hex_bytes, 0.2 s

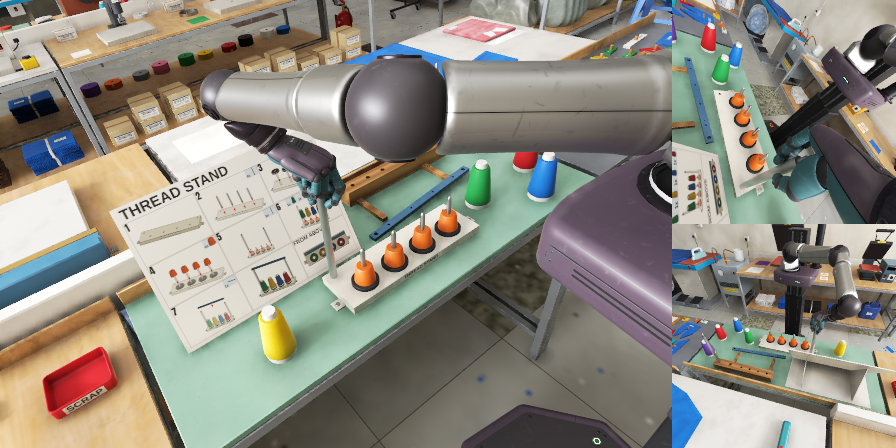R -81 463 626, 2 100 1, 97 -2 -23, 13, tips 14 32 125, 24 57 126, 6 63 126, -10 43 56, -22 42 51. Base. Camera 690, -7 64 76, 99 11 0

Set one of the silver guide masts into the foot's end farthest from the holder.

7F280081F8278074DEA758067CE7FA7ED84A7F280082B7FD8047E583A8017EC834800800800
